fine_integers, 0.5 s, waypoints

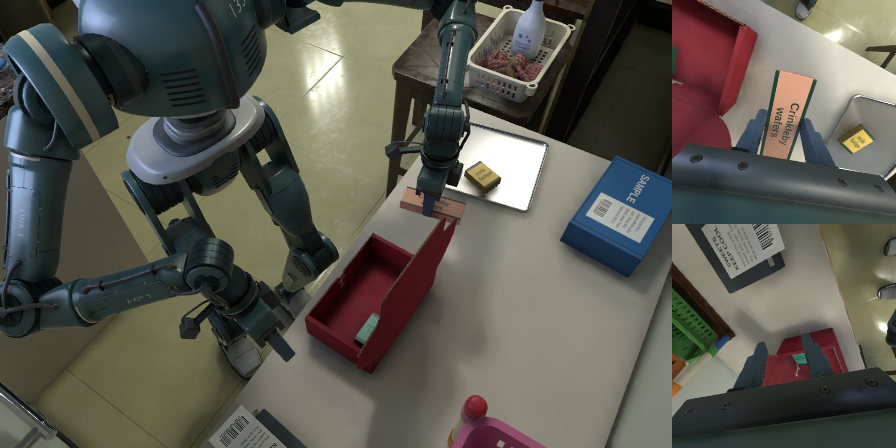R 440 -167 896, 35 15 -92, -94 5 -35, 45. L 392 257 856, 1 0 -100, -43 90 -1, 45. Base. Camera 796 -312 1734, -46 36 -81, 66 75 -4
43965,-16651,89608,-19363,19776,-1928,4517,39171,25694,85569,-6962,30551,-77,4478,0,0,0

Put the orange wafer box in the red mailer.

43966,-16657,89600,-19361,19773,-1920,4517,42050,12134,83886,-3897,31081,-118,4379,-1,2,0
